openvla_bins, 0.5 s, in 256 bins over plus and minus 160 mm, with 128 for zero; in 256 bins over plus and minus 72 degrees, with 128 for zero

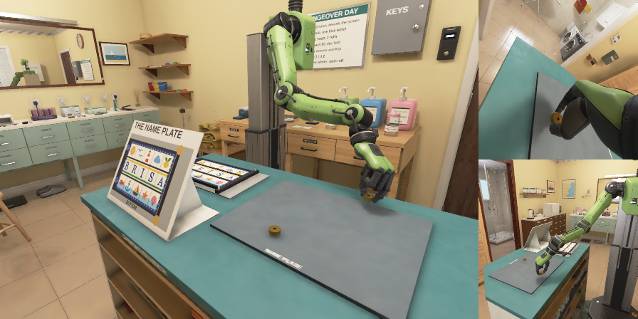R 354 96 677, -18 96 23, 34 28 -90, 11, tips 15 28 124, 16 65 125, 7 45 63, -10 42 56. Base. Camera 367, -3 -95 -32

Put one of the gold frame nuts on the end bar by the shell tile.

127 109 122 128 128 128 0 128 128 128 128 128 128 128 128 128 128 128 128 128 128 128
